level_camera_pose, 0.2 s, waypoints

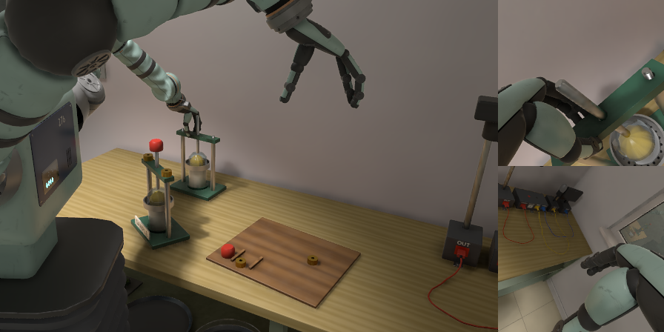R 109 165 657, 0 100 0, 100 0 1, 81, tips 13 -10 103, 18 89 104, 3 90 105. L -172 513 1487, 8 100 -2, -49 2 -87, 25, tips 13 -21 104, 20 -58 105, 5 -58 104. Base. Camera 723, 2 39 92, 100 -4 0
R527541414500600500600500501081t500500500i500500500m500500500 L457628622508600498451502413025t500500500i500500500m500500500 B500500500

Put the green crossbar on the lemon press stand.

L457628622508600498451502413011t500498500
